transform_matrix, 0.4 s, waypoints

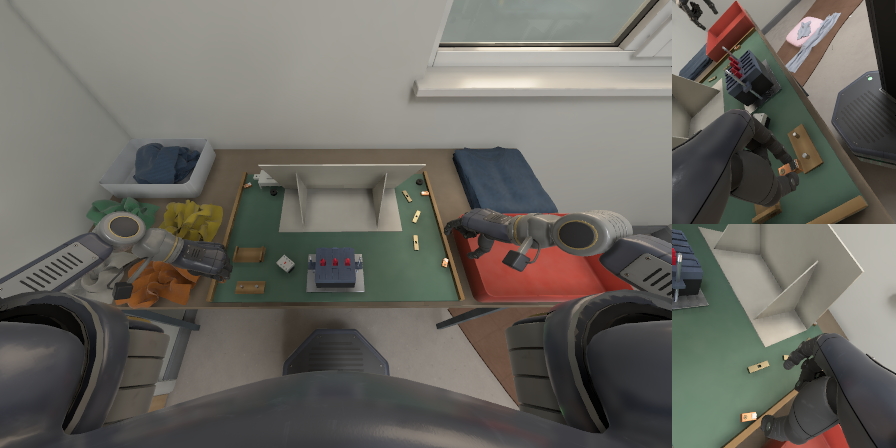R 355 -314 967, -1 0 -100, 84 54 -1, 39, tips 15 12 125, 15 89 125, 7 43 75, -10 40 66, -21 39 60. L 297 305 890, 0 0 -100, 2 100 0, 2, tips 15 -34 124, 16 -58 126, 6 -44 68, -9 -40 60, -21 -40 54. Base. Head 0 58. Camera 100 0 1472, 53 0 -85, 0 -100 0
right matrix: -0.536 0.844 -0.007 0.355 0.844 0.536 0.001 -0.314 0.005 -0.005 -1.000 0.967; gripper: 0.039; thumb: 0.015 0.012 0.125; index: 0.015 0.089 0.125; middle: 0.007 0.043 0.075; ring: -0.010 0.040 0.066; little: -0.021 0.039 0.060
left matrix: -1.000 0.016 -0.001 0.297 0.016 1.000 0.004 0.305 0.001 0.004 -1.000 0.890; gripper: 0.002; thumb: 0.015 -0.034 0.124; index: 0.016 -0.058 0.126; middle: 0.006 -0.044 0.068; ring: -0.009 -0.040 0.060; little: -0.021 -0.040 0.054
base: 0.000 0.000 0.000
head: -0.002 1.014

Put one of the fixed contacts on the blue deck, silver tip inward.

right matrix: -0.120 0.993 0.000 0.363 0.993 0.120 -0.003 -0.335 -0.003 0.000 -1.000 0.908; gripper: 0.025; thumb: 0.015 0.020 0.125; index: 0.015 0.074 0.125; ring: -0.010 0.040 0.065; little: -0.022 0.039 0.059
left matrix: -1.000 0.001 -0.004 0.314 0.001 1.000 0.007 0.226 0.004 0.007 -1.000 0.948; gripper: 0.000; thumb: 0.015 -0.042 0.122; index: 0.017 -0.051 0.124; middle: 0.006 -0.045 0.064; ring: -0.010 -0.042 0.058; little: -0.021 -0.041 0.053
